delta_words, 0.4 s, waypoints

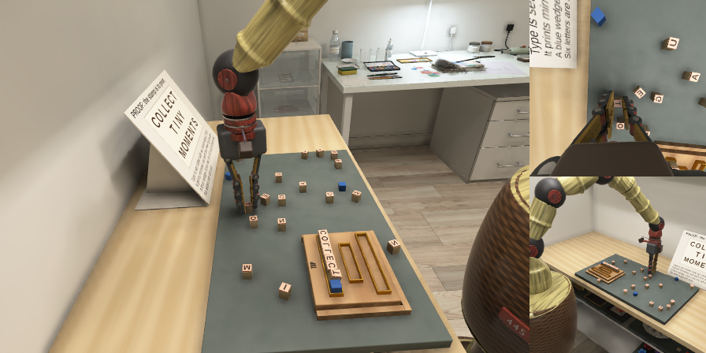R -58 423 586, 0 100 0, 98 0 20, 15. Camera 472, -2 53 85, 100 5 0

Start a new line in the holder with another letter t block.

R right 4 up 30 near 4 ccw 2 close 15
